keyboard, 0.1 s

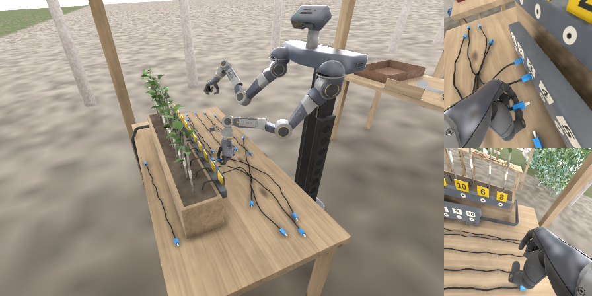R -104 632 1689, 1 95 -30, -100 -1 -5, 16, tips 17 25 107, 17 69 108, 6 43 74, -10 40 66, -21 39 60. L -52 811 1103, -44 89 12, -38 -30 88, 3, tips 18 -34 106, 19 -59 108, 7 -45 63, -10 -43 55, -22 -42 51. Base. Camera 854, -3 55 84, 100 5 0

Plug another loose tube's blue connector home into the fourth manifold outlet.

L> a2 x3 thumb 0 2 1 index 0 -2 1
